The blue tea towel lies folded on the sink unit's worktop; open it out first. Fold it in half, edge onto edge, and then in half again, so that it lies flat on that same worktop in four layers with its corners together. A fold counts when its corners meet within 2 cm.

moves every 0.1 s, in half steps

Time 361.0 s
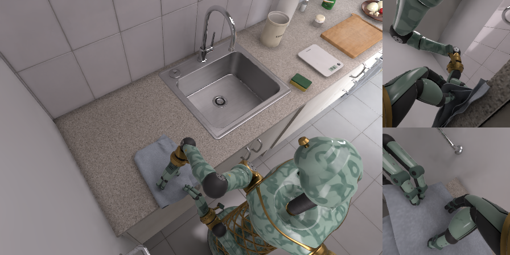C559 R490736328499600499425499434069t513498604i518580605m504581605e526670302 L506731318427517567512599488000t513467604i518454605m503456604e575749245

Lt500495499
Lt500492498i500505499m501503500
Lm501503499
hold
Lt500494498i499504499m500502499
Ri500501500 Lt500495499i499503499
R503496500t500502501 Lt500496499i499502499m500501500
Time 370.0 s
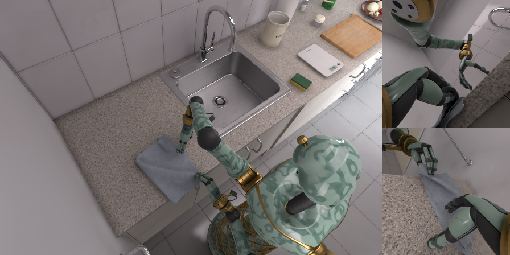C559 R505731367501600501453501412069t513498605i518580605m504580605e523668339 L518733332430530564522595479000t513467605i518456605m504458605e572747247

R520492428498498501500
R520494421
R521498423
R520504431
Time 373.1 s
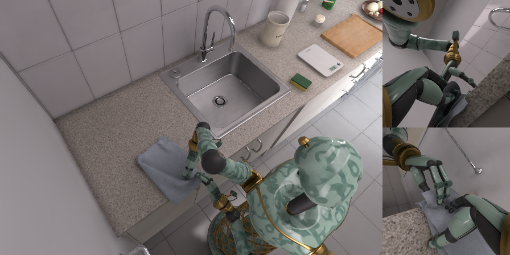C559 R511736341500600499454499411070t513498605i517581605m503581605e525665318 L518733332430530564522595479003t513468604i518453605m504453605e572746247

Ri501500500 Li500499500m500498500
hold
hold
L507500499
L510498500
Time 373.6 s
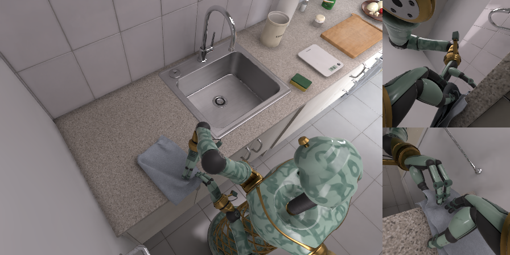C559 R511736341500600499454499411070t513498605i518581605m503581605e525665318 L519733332430530564522595479005t513469604i518452605m504452605e572747247

L511498501
L511498501
Ri500499500m500499500 L511498501
L511498501
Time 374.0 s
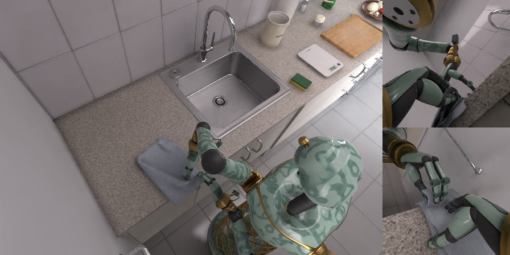C559 R511736341500600499454499411070t513498605i518581605m503581605e525665318 L521733332430530564522595479005t513469604i518452605m504452605e573747247

hold
R503502500
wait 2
R503504500 L506500501
L507500502
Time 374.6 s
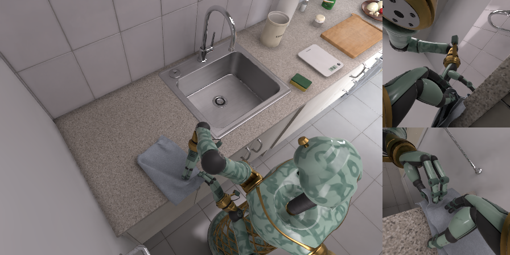C559 R511736340500600499454499411070t513498605i518581605m503580605e525665318 L521733333430530564522595479005t513469604i518452605m504452605e573747247

L508500504
L507500502
Rm501500501 L506500501
hold
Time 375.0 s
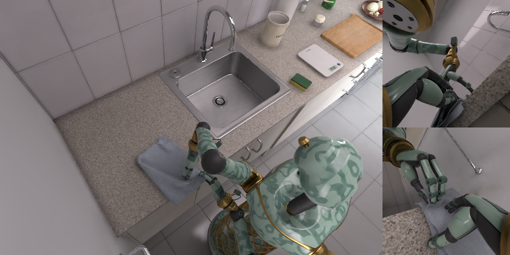C559 R511736340500600499454499411070t513498605i518581605m503581605e525665318 L522733333430530564522595479005t513469604i518452605m504452605e573747247

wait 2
Ri499500500 Lt500495500i500505500m500504500
Rm500499501
Lt500495500i500505500m500505500
Lt500494500i500506499m500505500
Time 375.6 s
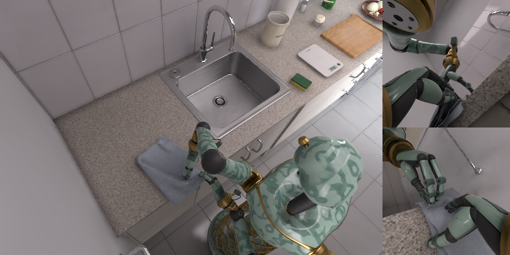C559 R511736341500600499453499412070t513498605i517581605m504581605e525665318 L522733333430530564522595479000t512467605i518455606m503455605e573747247

Lt500493499i500506498m500505500
Ri501500500 Lt500492499i500507498m500506500
Lt501492498i499505499m500502499
Lt501484495i498510496m500505497
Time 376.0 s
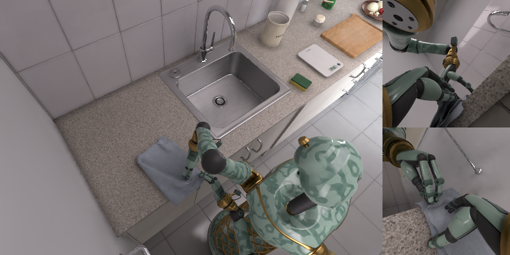C559 R511736341500600499453499411070t513498605i518581605m504581605e525665318 L522733333430530564522595479000t512467606i519457606m503458607e573747247

Lt502477492i497514494m501508496
Lt503475491i498515494m501508496
hold
hold
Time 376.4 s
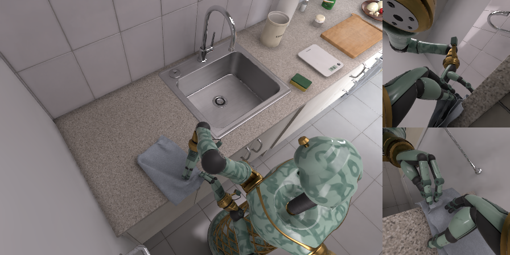C559 R511736341500600499453499411070t513498605i518581605m504581605e525665318 L522733333430530564522595479000t511466606i519459605m503458606e573747247

hold
Rm499500500
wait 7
Rm500499501
hold
hold
Ri499500500
hold
hold
hold
hold
Ri501499500
hold
hold
hold
hold
hold
Rm500500501
hold
Ri500500501
Ri500501500
hold
hold
Rm501500500
hold
hold
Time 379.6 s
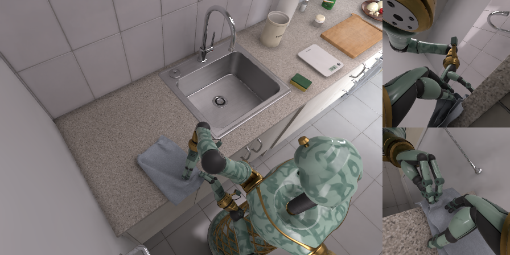C559 R511736341500600499453499411070t513498605i518581605m504581605e525665318 L522733333430530564522595479000t511466606i517457606m503458606e573747247

hold
Lt503484495i499509496m500503497
Rm500499501 Lt502497498i500498500m500496499
Ri500499500 Lt502506499i501492500m500492499
Lt502507499m501492500
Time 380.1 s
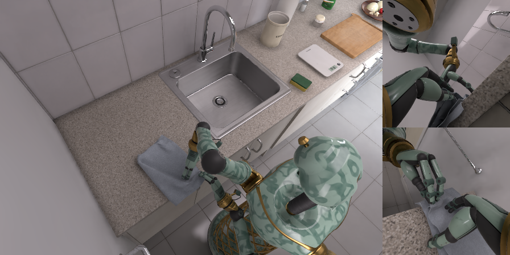C559 R511736341500600499453499411070t513498605i518581605m504581605e525665318 L522733333430530564522595479000t512466605i517454606m503454605e573747247

Rm500499501 Lt502508498i500494499m501494500
Lt500504499i500498499m500498500
Ri499500500 Lt500501500
Li500501500
hold
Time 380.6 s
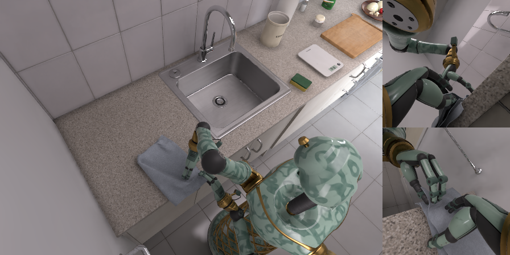C559 R511736340500600499453499411070t513498605i517580605m504581605e525665318 L522733333430530564522595479010t513472604i518450605m503449605e573747247

Ri501500500 L504500499
Ri501500500 L508500497
Rm499500500 L511500494
L512498493
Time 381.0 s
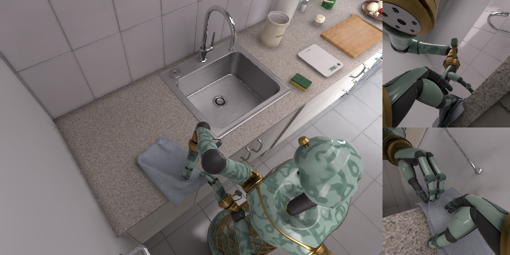C559 R511736340500600499454499411070t513498605i518580605m503581605e525665318 L524733332430530564522595479009t513472604i518450605m503450605e573747246

L509496493
L506494495
L504492499
Rm500500501
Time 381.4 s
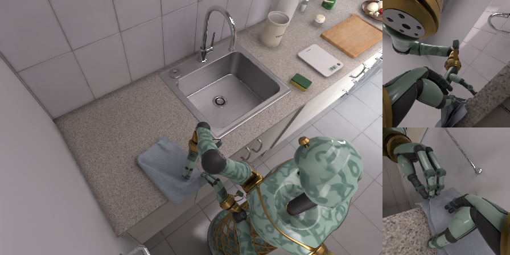C559 R511736340500600499454499411070t513498605i518580605m503581605e525665318 L525731332430530564522595479009t513472604i518450605m503450605e573747245

hold
L502500499
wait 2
L504500499t500501500i500498500m500499500
L508502497t500507500i500492500m500493500
L512506493
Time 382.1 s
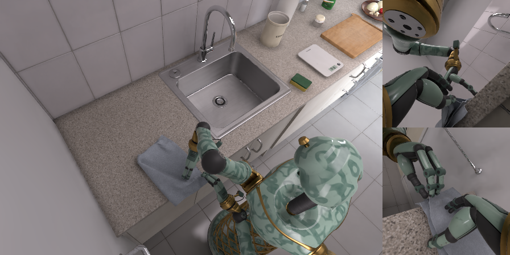C559 R511736341500600499454499411070t513498605i518580605m503581605e525665318 L525731331430530564522595479010t513472604i518449605m503449605e573747244

Ri499500501 L514510489t500506500
L513510487
L510510490
L505510491
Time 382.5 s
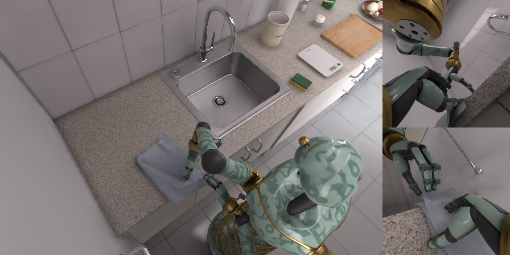C559 R511736340500600499454499411070t513498605i517581606m503581605e525665318 L527734329430530564522595479024t513479604i518442605m503443605e575748242

Ri500500499
Rm501499501
hold
hold
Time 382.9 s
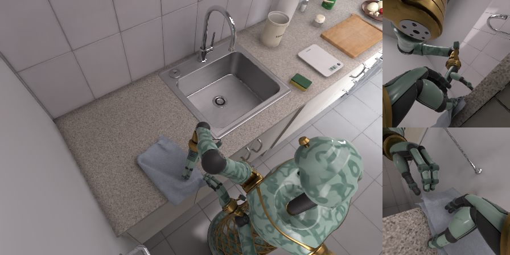C559 R511736340500600499454499411070t513498605i517580605m504581605e525665318 L527734328430530564522595479024t513479604i518442605m503443605e575748241

R503506500 L507514502
L511526504e516518508
R503504500 L507526502
L503522500
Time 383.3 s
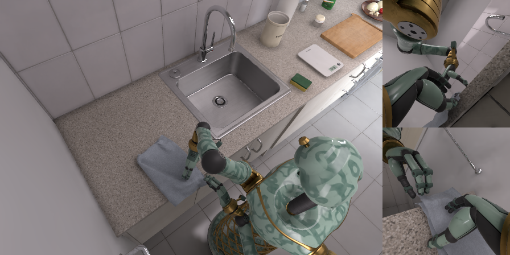C559 R511736341500600499453499412070t513498605i517581605m504581605e525665318 L528738329430530564522595479024t513479604i518442605m503443605e578751242

L500520500
Rm499500500 L499518498
L489514493
L483510491
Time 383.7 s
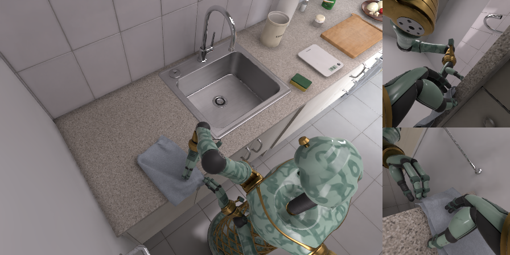C559 R511736341500600499454499411070t513498605i517581605m503581605e525665318 L527742328430530564522595479024t513479604i518442605m503443605e578752242

R503502500 L489504493
L498500497
R503504500
L503500500
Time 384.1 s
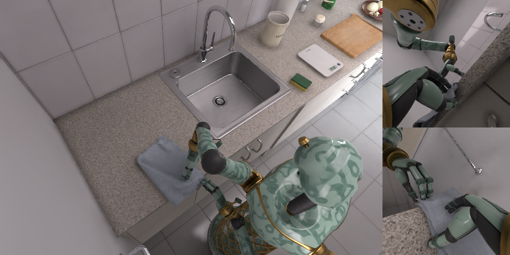C559 R511736341500600499454499411070t513498605i517581605m503581605e525665318 L525743327430530564522595479024t513479604i518442605m503443605e578751242

Lt500504500i500496500m500496500
Rm500499501 L503498500t500510500i500490500m500490500
Ri501500501 L500496500
L500496500
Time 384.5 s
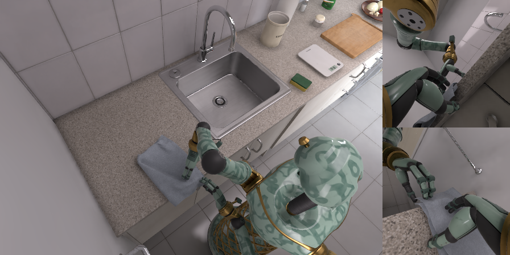C559 R511736341500600499454499411070t513498605i517581606m503581605e525665318 L525742327430530564522595479041t513487604i518433605m503434605e578751242

Ri501500500 L500496500
R503506500 L501494502
Rm500499500 L501494502
R503504500 L500496500
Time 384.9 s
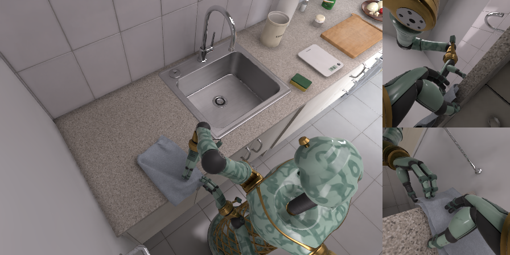C559 R511736341500600499454499411070t513498605i518581605m503581605e525665319 L525741328430530564522595479043t513489604i518432605m503433605e577751242

Ri500499500 L498496501
L495494504
L492494503
Rm500499501 L497490502
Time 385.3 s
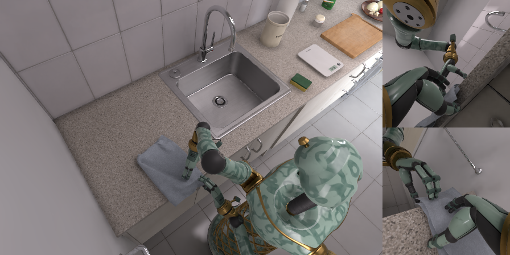C559 R511736340500600499454499411070t513498605i518581605m503581605e525665318 L523740328430530564522595479044t513489604i518432605m503433605e576750243

L502484499
L503482498e499500498
L505480496
L506476495
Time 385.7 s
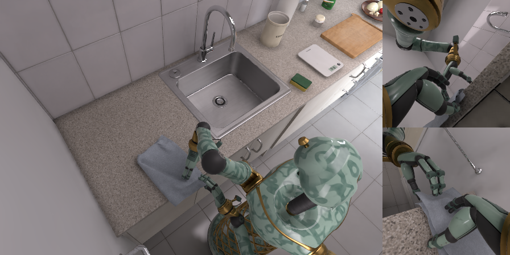C559 R511736341500600499453499411070t513498605i518580605m503581605e525665318 L523736328430530564522595479044t513489604i518432605m503433605e576749242

Rm501499501 L506472495
L505482496
L504494499
hold
Rm500499501
L503498500
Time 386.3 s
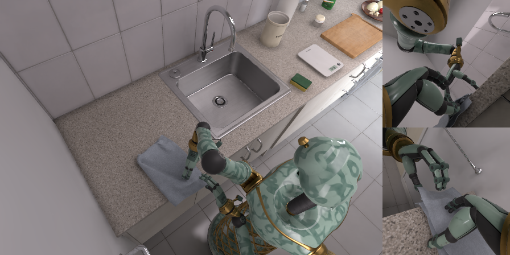C559 R511736341500600499453499412070t513498605i518580605m504581605e525665318 L524733327430530564522595479044t513489604i518432605m503433605e574747241

L501486502
L498474504
L495474509
L489480516
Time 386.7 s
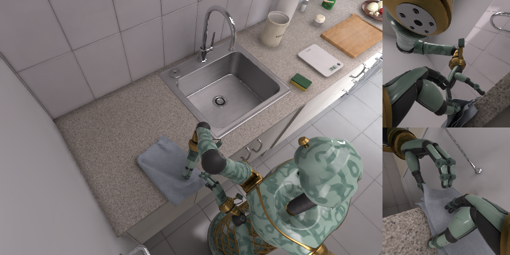C559 R511736340500600499453499411070t513498605i518580605m503581605e525665318 L523729328430530564522595479044t513489604i518432605m503433605e572745242

L485486519495500494500
R503504500 L485492519490500487500
L493496513491500489500
hold
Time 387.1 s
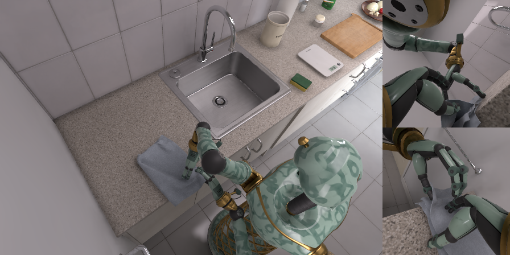C559 R511736341500600499453499411070t513498605i518580605m504581605e525665318 L520727332432538563528592474044t513489604i518432605m503433605e567739245

hold
hold
L500504503497506500500t500495500i500504500m500504500
L495506506495514496500t500494500i500505500m500505500
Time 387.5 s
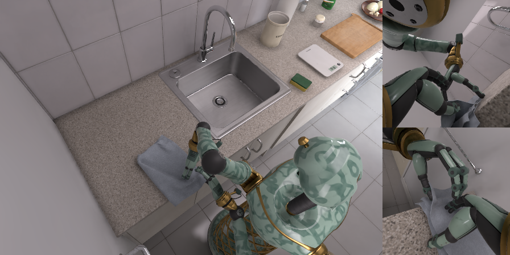C559 R511736341500600499453499411070t513498605i518580605m503581605e525665318 L520727333433539563528592473042t513488604i518433605m503433605e567738244

L493506508494516495500m500505500
L493508508494514495500t500496500i500504500m500505500
L495510509495510496500t500496500i500504500m500504500
L495512509t500499500i500501500m500501500
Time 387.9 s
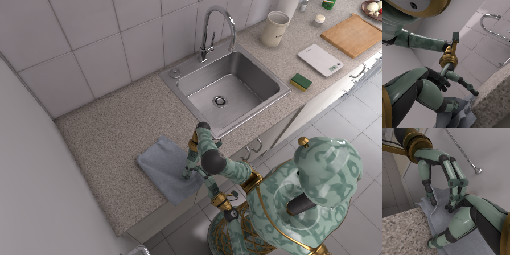C559 R511736340500600499453499411070t513498605i518580605m503581605e525665318 L518729335442544568528590466030t513482605i518439605m503440605e565735244

L498512507t500494499i500504500m500502500
L501510502t500498500i500501500m500501500
L503504500t500493498i500505499m500503499
Lt500499500i500501500m500501500
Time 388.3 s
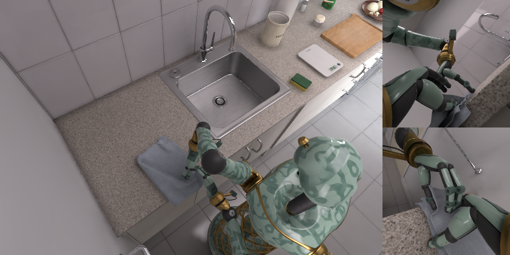C559 R511736340500600499453499411070t513498605i518580605m503581605e525665318 L517731336442545568528589465024t513478604i518441605m503441605e565736245

Lt500502500
hold
Lm500499500
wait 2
L502502499
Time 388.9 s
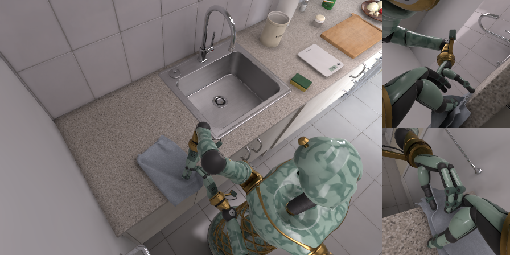C559 R511736341500600499453499411070t513498605i518580605m504581605e525665318 L517731336442545568528589465026t513480604i518442605m503441605e565736245

L502508499
L503512500
L503510500
L503506500t500501501
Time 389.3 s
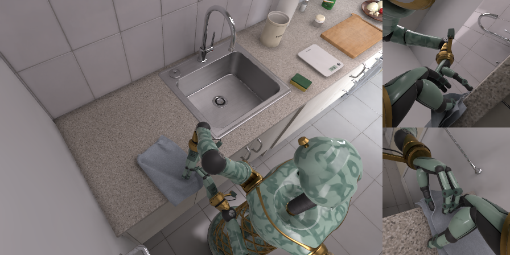C559 R511736340500600499453499411070t513498605i518580605m503581605e525665318 L517733336442545568528590466024t513478604i518442605m503441605e566738246

L503504500t500503501
L503504500
Lt500505501
Lt500506501
Rm500499500 Lt500507501
Lt500508501
Lt500509501
Ri500501500
R501496502500500500500m501500500 L501504502t500510501
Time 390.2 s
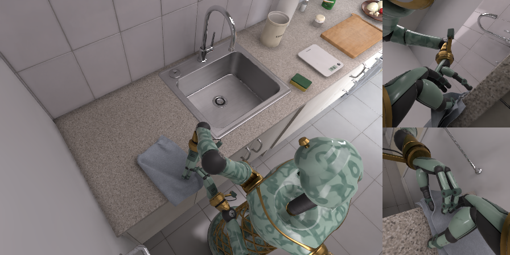C559 R511736340500600499453499411070t513498605i518580605m503581605e525665318 L517733336442545568528589465022t513477604i518442605m503441605e566738246

R496486508502500499500 Lt500511501
R491478517
R486476524i500499500 Lt500512501
R480480533m499500500 Lt500513501
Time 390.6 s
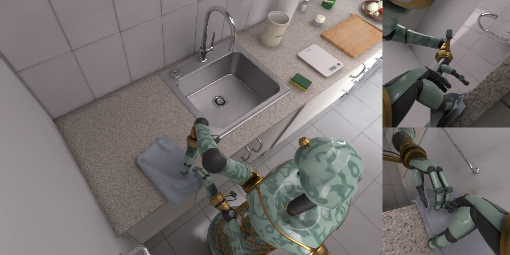C559 R509732344500600500454500411070t513498605i518581605m504581605e525665320 L517733336442545568528589465023t513477604i518442605m503441605e566738246

R473486547501502502500
R468490560501504502500 Lt500514501
R463494570500504500500
R459498575501504502500 Lt500515501
